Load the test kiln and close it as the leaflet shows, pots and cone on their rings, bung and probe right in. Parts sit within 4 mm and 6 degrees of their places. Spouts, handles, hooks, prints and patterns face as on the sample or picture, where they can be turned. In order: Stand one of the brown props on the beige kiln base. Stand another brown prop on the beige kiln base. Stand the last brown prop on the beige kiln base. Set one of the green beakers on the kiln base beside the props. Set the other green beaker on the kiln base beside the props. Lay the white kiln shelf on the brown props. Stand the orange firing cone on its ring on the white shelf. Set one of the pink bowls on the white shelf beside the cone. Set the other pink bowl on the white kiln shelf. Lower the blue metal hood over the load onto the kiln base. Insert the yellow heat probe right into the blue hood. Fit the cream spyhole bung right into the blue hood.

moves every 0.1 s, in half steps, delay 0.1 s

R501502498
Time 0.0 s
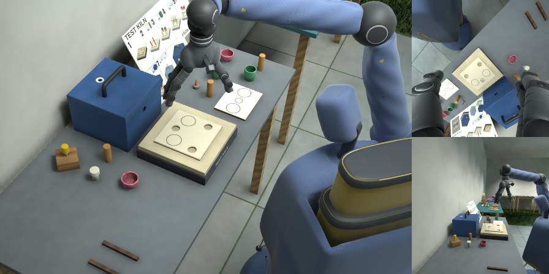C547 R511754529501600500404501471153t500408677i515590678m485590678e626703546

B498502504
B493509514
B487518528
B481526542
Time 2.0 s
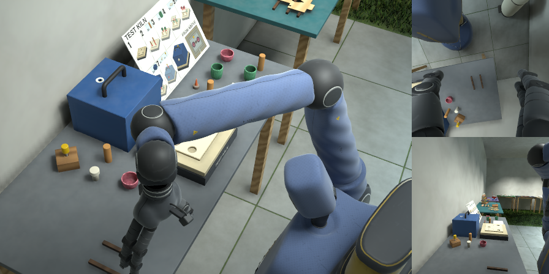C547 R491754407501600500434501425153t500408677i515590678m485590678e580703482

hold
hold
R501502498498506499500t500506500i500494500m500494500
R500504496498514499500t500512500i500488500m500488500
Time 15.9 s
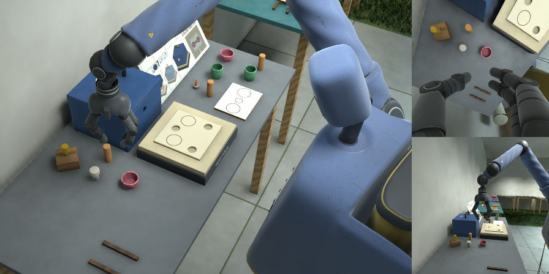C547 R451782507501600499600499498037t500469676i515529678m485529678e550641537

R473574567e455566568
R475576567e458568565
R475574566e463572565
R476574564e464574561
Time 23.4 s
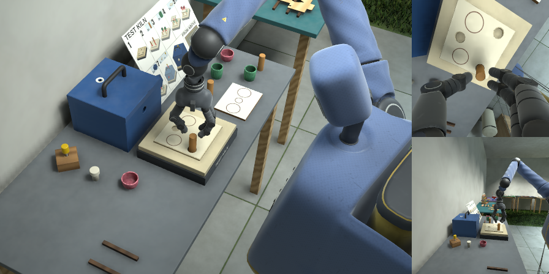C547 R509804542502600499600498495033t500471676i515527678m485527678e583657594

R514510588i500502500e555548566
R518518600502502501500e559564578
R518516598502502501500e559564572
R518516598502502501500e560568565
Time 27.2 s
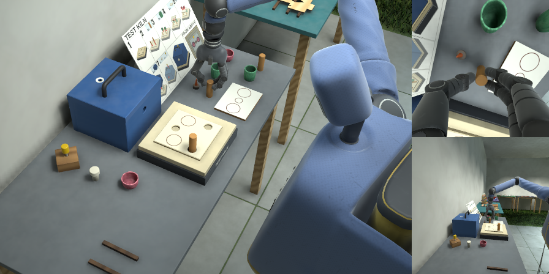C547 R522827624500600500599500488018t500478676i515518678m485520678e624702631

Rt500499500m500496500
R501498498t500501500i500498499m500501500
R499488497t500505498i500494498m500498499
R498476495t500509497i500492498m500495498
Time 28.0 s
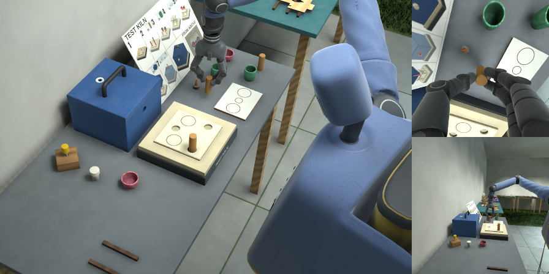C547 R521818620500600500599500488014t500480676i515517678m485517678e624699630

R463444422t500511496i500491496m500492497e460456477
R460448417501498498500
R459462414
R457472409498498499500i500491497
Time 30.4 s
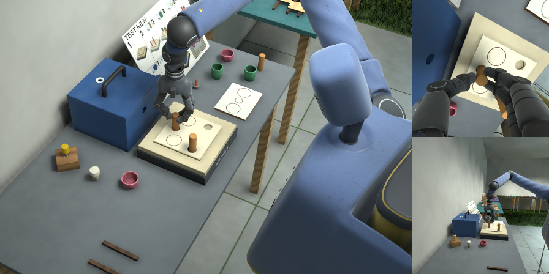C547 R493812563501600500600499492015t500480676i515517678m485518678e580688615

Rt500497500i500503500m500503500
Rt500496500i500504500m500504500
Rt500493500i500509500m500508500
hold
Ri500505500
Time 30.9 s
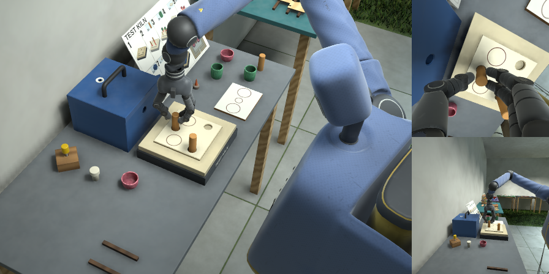C547 R493812563501600500600499492025t500475676i515522678m485523678e580688615

Rt500499500
hold
hold
R500486496
R500472496
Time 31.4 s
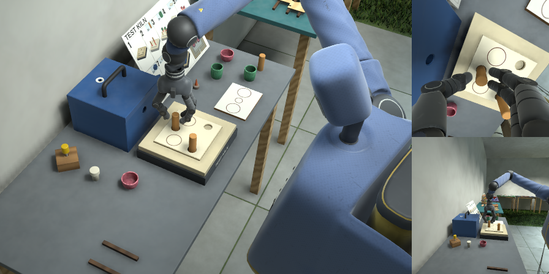C547 R493812563501600500600499492033t500471676i515527678m485527678e580688615

R502466496
R504468500
R515474517e528482501
R529480535t500498500i500503500m500502500e547486511
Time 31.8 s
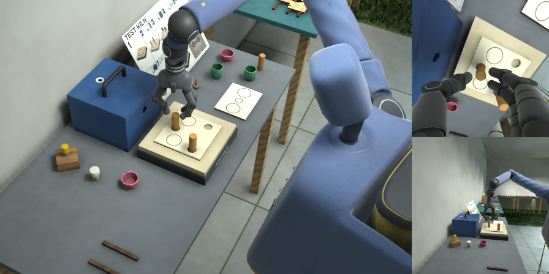C547 R493805563501600500600499492033t500471676i515527678m485527678e583685614

R548492558e568500523
R560500574t500498500i500502500e582510531
R564504580500502500500e588516534
R564506580e587516529
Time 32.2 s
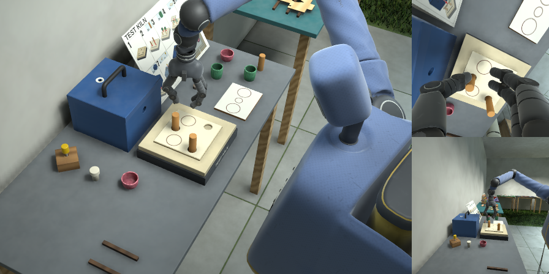C547 R503803575500600500600500492037t500470677i515529678m485529678e597684619

R564506580e587516525
R564504580e587516520
R564504580503502499500e585518520
R566506581e584520517
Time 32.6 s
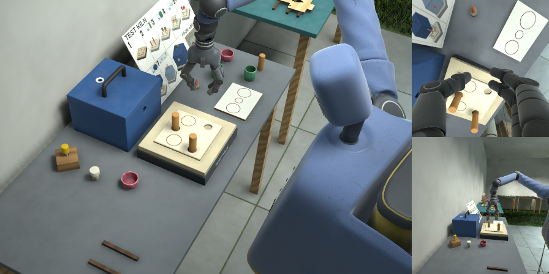C547 R517804594500600499600500491038t500469677i515529678m485529678e617687624

R566504581e583520512
R564506580e580524511
R564506580501502498500e577524508
R564504580e576522505
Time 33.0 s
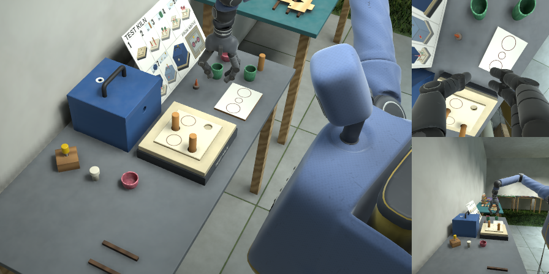C547 R531805612500600500600500490038t500469677i515529678m485529678e635692628

R564504580503502499500e572524503
R564504580e568524502
R564504580e567524499
R564504580502502501500e562524497
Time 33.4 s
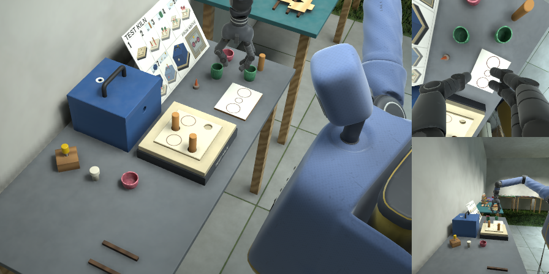C547 R546806630500600500599500489038t500469677i515529678m485529678e652698628

R564506580
R564504580
R564504580e543522496
R563506580503502499500e536518495
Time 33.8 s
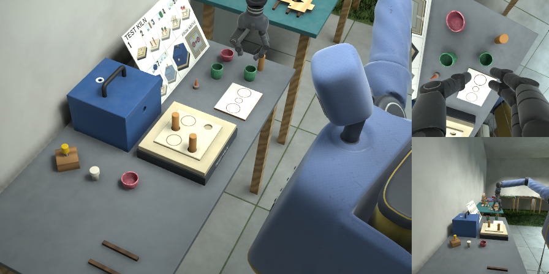C547 R558807646499600499599501488038t500469677i515529678m485529678e665704628

R556516570
R548528558
R529536535
R510532513
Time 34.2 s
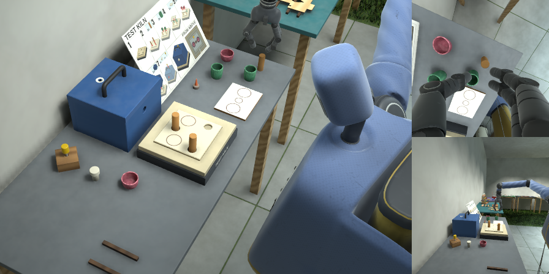C547 R573811665499600499599500488038t500469677i515529678m485529678e673709627

R502520501
R501506498
hold
hold
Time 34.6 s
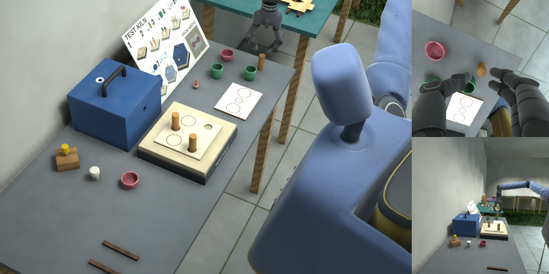C547 R574815667500600500599500488038t500469677i515529678m485529678e674712627

R499508497500502500500
R499518497t500504500i500496500m500496500
R501526498t500505500i500495500e495504502
R501530498t500505500i500495500m500496500
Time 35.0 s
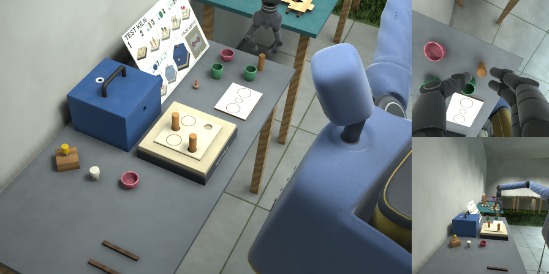C547 R574817667500600500599500487036t500470677i515529678m485529678e673712628

R502532496t500505500i500495500m500496500
R502530496t500505500i500495500m500496500
R501526498t500505500i500495500m500496500
R499518497t500505500i500495500m500496500
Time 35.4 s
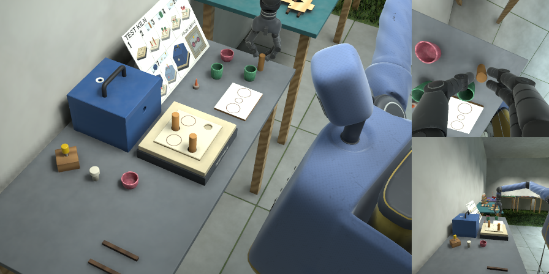C547 R574824667500600500599500487024t500477676i515522678m485523678e673714628

Rt500505500i500495500m500496500
Rt500505500i500498500m500496500
R501500498t500501500m500499500
Rt500505498i500495498m500497499
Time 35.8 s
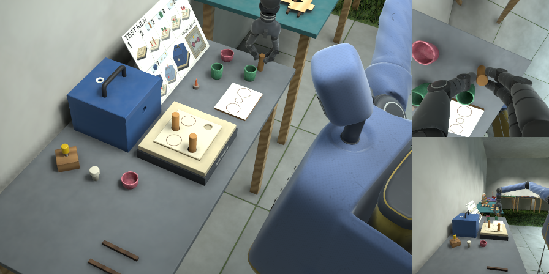C547 R574826667500600500599500487016t500481677i515519679m485520678e673715629

Rt500509496i500491497m500494498
Rt500512495i500490496m500492497
R499494497m500492497
R499482497i500490497m500491497
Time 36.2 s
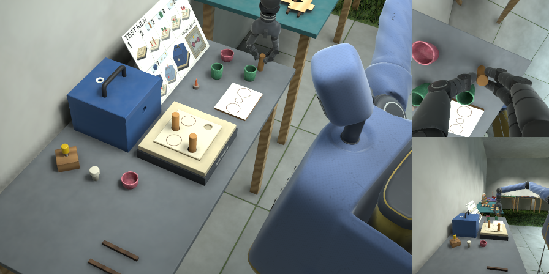C547 R574826667500600500599500487014t500482676i515518678m485519678e673715629

R499464497
R499448497
R494436489e499472493
R486426471e495466491
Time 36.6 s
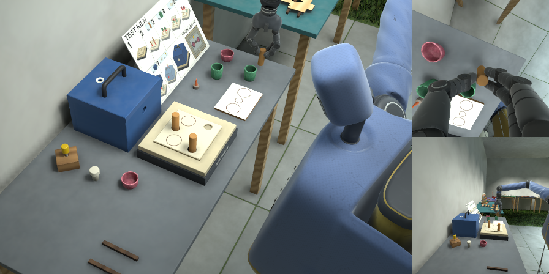C547 R574818667500600500599500487014t500482676i515517678m485519678e673713628

R473434446e490468494
R462462424e482476497
R452480411e474478500
R452488407498502499500e471482503
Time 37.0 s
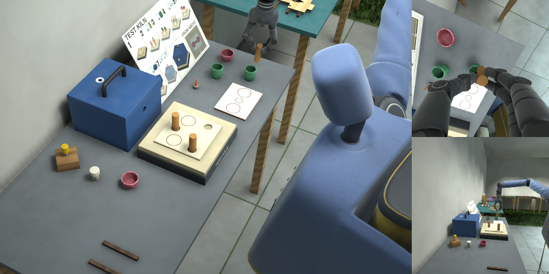C547 R567806654500600501599500487014t500482676i515517678m485519678e672706626

R451488404e466480503
R452490405e462478502
R452488407e461474499
R452488407
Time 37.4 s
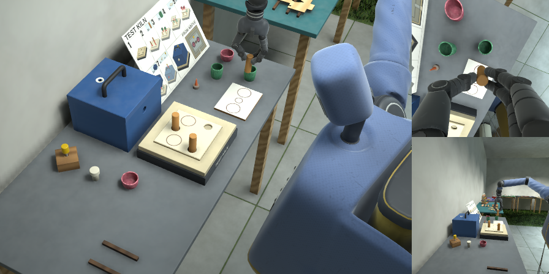C547 R556804634500600501599500486014t500482676i515517678m485519678e664701627

R451488404
R450488406
R450488406498502499500e445468497
R451488404e439466495
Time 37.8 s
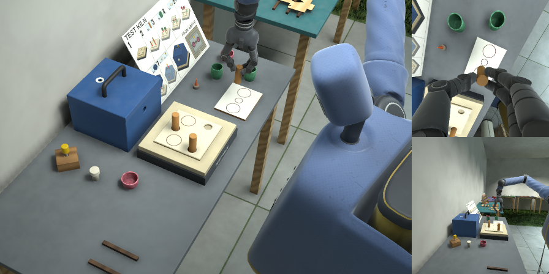C547 R546801614500600501599500486014t500482676i515517678m485519678e653695627

R451486404e438472494
R452488407e437474491
R450488406e433472490
R450488406e429472488
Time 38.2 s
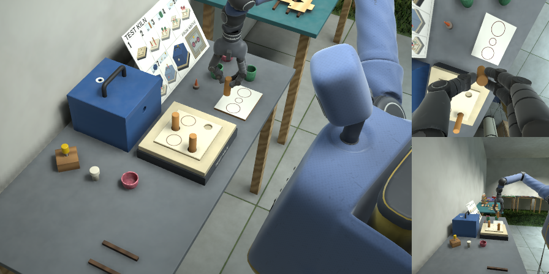C547 R535798594501600501599499485014t500482676i515517678m485519678e637687625

R451490404e428474486
R451490404e425476482
R454502412499502502500e425484482
R460524428e432500492
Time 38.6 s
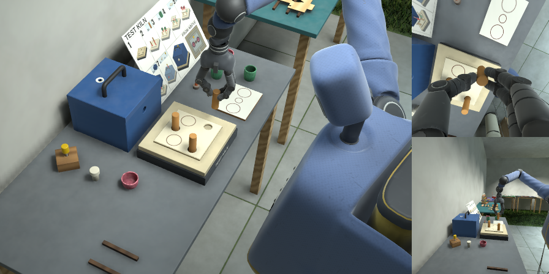C547 R525796574501600501599499485014t500482676i515517678m485519678e620680621

R474540453e450516501
R488542476e473522508
R499530491
hold
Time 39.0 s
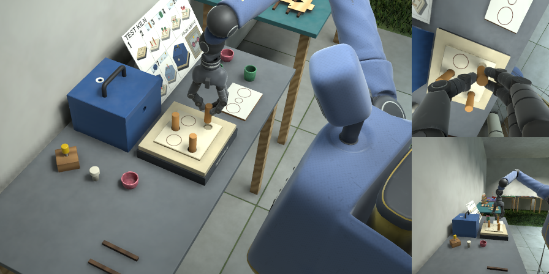C547 R520804566500600501599500484014t500482676i515517678m485519678e607681620

R501502498
R499500497
hold
hold
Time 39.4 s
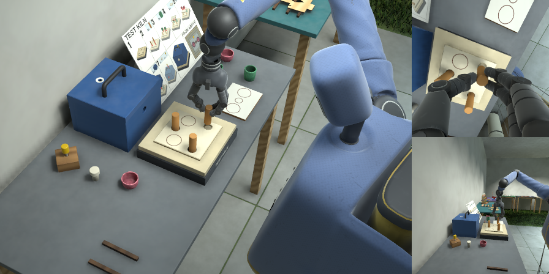C547 R520805566500600500599500484014t500482676i515517678m485519678e607683621

R501512498501500498500
R503524497
R503526497501500498500
R501522498
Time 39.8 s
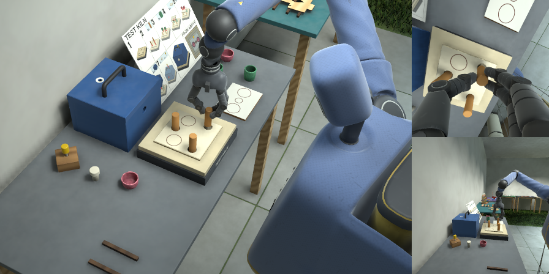C547 R520808566501600500599499484014t500482676i515517678m485519678e605684621

R499518497
R502516496t500508497i500493497m500494498
R502512496t500503499i500497499m500498499
Rt500499500i500501500m500501500
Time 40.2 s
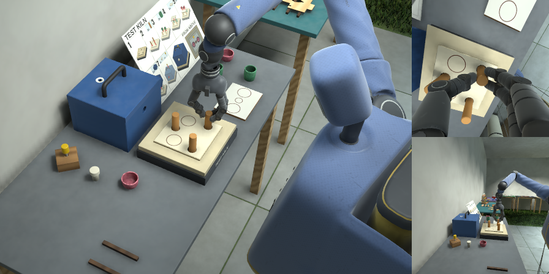C547 R520812566501600501599499484014t500482676i515517678m485519678e604687622

Rt500498500i500502500m500502500
Rt500497500i500503500m500503500
Rt500496500i500504500m500504500
Rt500492500i500509500m500508500
Ri500507500m500506500
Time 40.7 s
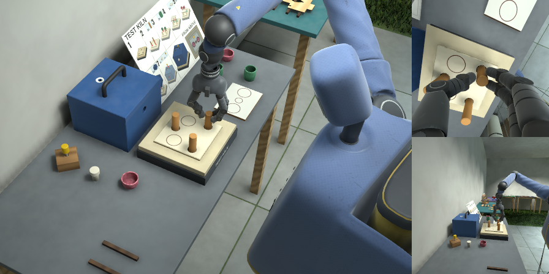C547 R520812566501600501599499484021t500478676i515521678m485522678e603687622

Ri500504500m500503500
hold
hold
hold
R499486497
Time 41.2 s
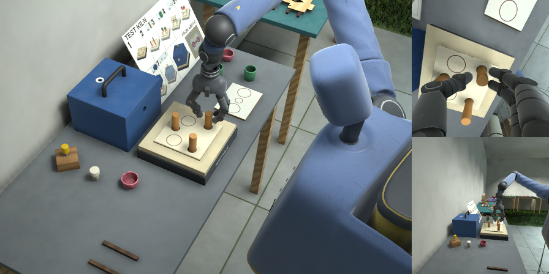C547 R520812566501600501599499484033t500472676i515527678m485528678e603687622

R499472497e512480492
R502466496e515476491
R502468501e517482494
R502478520e528492501
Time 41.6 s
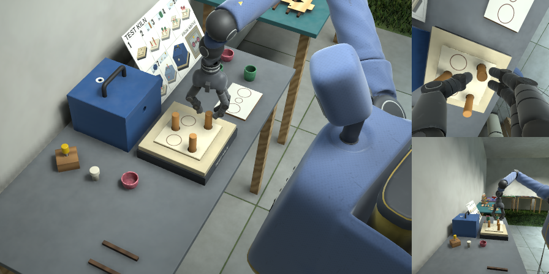C547 R520806566501600501599499484033t500472676i515527678m485528678e605683621

R505490545t500495500i500504500m500504500
R507504572t500487500i500513500m500512500
R509516590500498500500t500486500i500514500m500514500
R511524600t500490500e550528520
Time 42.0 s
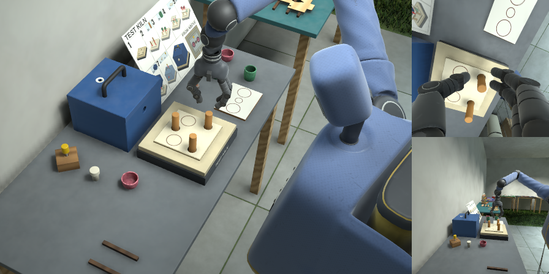C547 R522805578501600500599499484048t500464677i515534679m485534678e612684622

R511522600e547524517
R512522598502500501500e543528517
R511522600e539526516
R510524601502498501500e534522512
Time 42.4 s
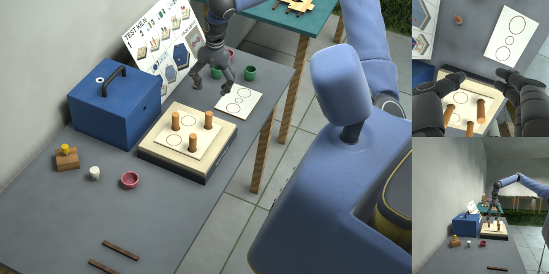C547 R524810601501600499599499485062t500457677i515541678m485542678e623690626

R511524600e530520510
R512522598
R511522600
R511524600
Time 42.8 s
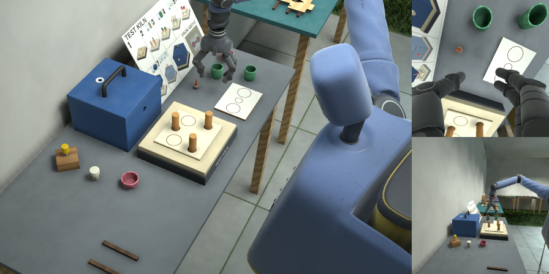C547 R526815623501600499599499486063t500457677i515542678m485542678e629695629

R509522599504498502500e510516506
R510520593
R510516582
R507514563502500501500
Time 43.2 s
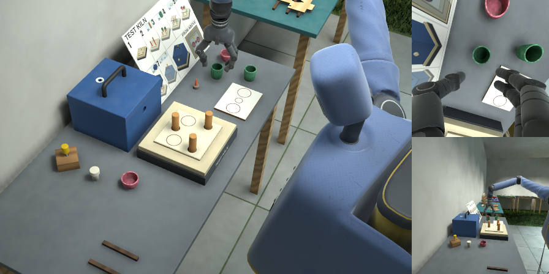C547 R528819642501600499599499487063t500457677i515542678m485542678e631699630

R503510540
R500504517
hold
R499498497
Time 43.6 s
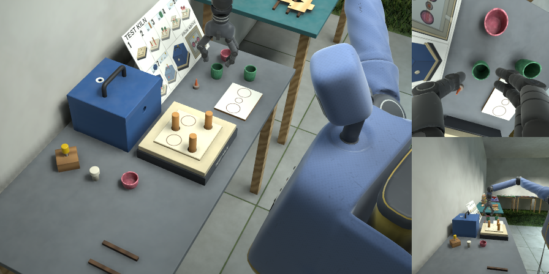C547 R529821653500600499599500487063t500457677i515542678m485542678e631702631

hold
R501502498
R502510496
R500518496t500504500i500495500m500496500
R500528496t500505500m500495500
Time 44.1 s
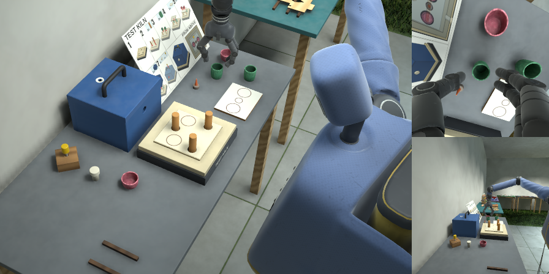C547 R530822653500600500599500487063t500457677i515542678m485542678e631702631

R499534497t500505500i500494500e498528510
R501534498t500505500i500494500m500495500e505540513
R503532499t500505500i500494500m500495500e502536512
R502528496t500505500i500494500m500495500
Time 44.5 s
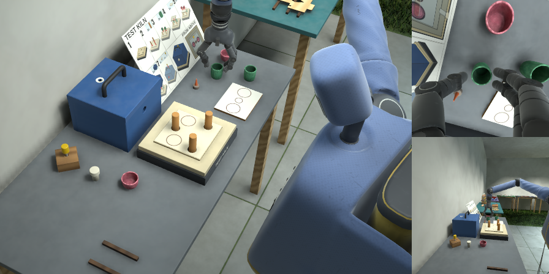C547 R529829653500600500599500487052t500462677i515535678m485537678e631708633

R500520496t500505500i500494500m500495500
Rt500505500i500494500m500495500
R501502498t500500499i500499499m500495500
Rt500499500i500500499m500495500
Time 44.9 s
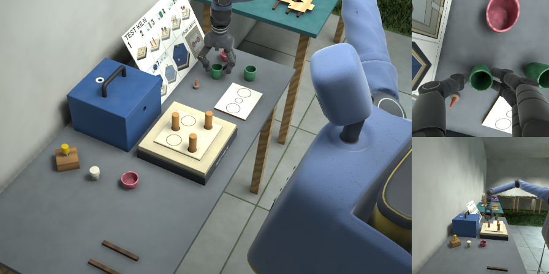C547 R529833652500600500599500487041t500468677i515530679m485531678e630711634

Rt500502500i500497499m500501500
R501498498t500506499i500495499m500500499
R499488497t500509498i500493499m500497499
R498474495m500495499
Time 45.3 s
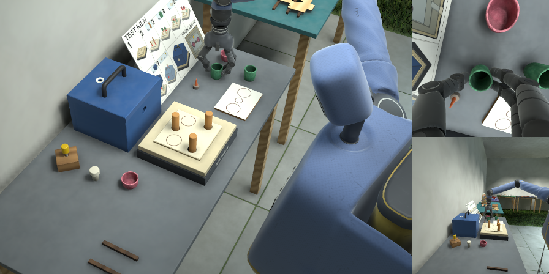C547 R529833653500600500599500487040t500467677i515529678m485530678e631711634

R494462478500496500500t500506499i500494499m500496500
R487454458500494500500
R477448434500492500500t500507498i500493498m500496499
R469448416500492500500e479464487
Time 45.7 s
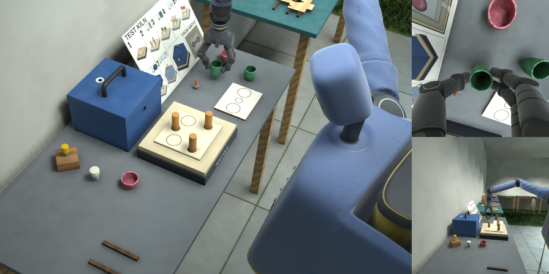C547 R528826648500600500599500489039t500468677i515529678m485529678e631707633

R467448407500492500500t500508498i500492498m500495498
R468446405500490500500
R469446407498490499500
R469448407498490499500e464462483
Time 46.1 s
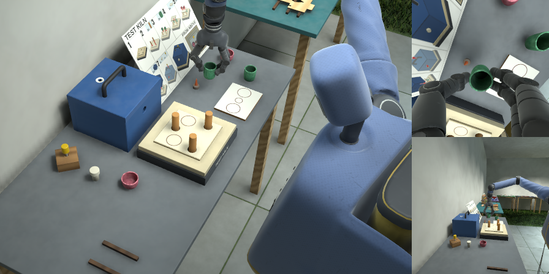C547 R521814630500600501600500496038t500469677i515529678m485529678e627700631

R467448407498490499500
R465446406500490500500
R469448407498492499500e458446470
R469448407498492499500e458430459
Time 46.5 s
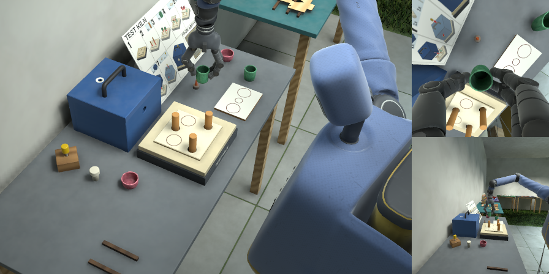C547 R514803610500600501600500503038t500469677i515529678m485529678e619691627

R468450405498490499500e458440461
R468454405498490499500e457458467
R466458404500490500500e453468472
R465466399500492500500e449472473
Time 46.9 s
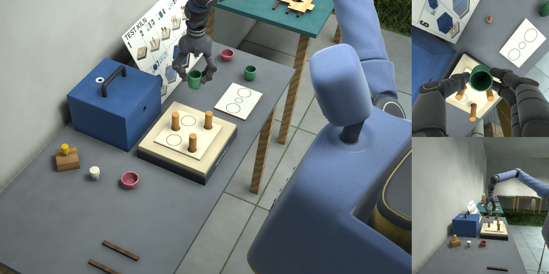C547 R507792590500600501599500510038t500469677i515529678m485529678e609678618

R464474397497492501500e446474469
R465482395497490501500
R464496397498490499500
R465514401498490499500
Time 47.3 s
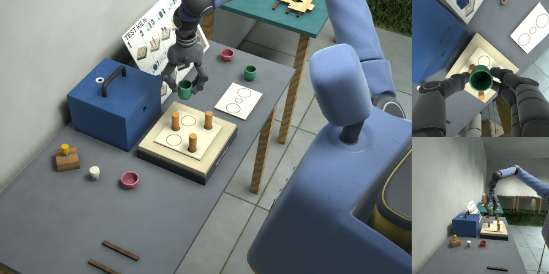C547 R499786568500600501599500517038t500469677i515529678m485529678e596672611

R469548416498490499500e430514482
R478576437499492502500e434530492
R489590463499492502500e448546507
R495590485499492502500e462550515
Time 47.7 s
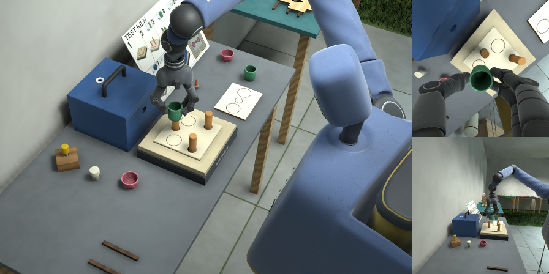C547 R493795550501600501597499524038t500469677i515529678m485529678e579674606

R500572496499494502500
R503548499499496502500
R501524498
R502508496500500500500
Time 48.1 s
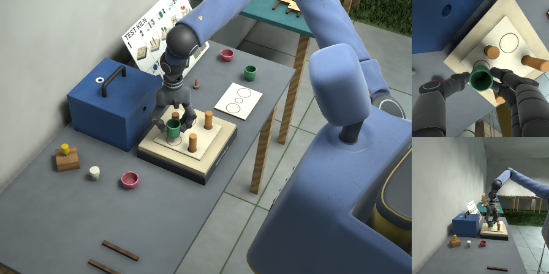C547 R492810548500600500596500528038t500469677i515529678m485529678e573682609

hold
hold
R500512500
R502524501502500501500
